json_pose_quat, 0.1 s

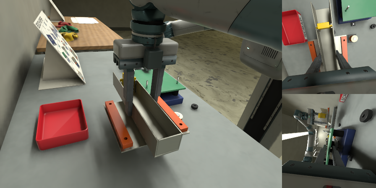R 571 -104 877, -23 97 0, 0 0 -100, 25. L 661 234 931, 0 0 -100, -97 -23 0, 56. Base. Camera 736 569 1175, -18 -84 -51, -98 17 7
{"right": {"position": [0.571, -0.104, 0.877], "rotation": [0.701, -0.703, -0.083, 0.083], "gripper": 0.025}, "left": {"position": [0.661, 0.234, 0.931], "rotation": [0.002, 0.785, -0.620, 0.000], "gripper": 0.056}, "base": [0.000, 0.000, 0.000]}

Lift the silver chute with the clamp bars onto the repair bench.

{"right": {"position": [0.570, -0.104, 0.877], "rotation": [0.701, -0.704, -0.083, 0.084]}, "left": {"position": [0.679, 0.286, 0.906], "rotation": [-0.001, 0.786, -0.618, 0.001], "gripper": 0.040}}
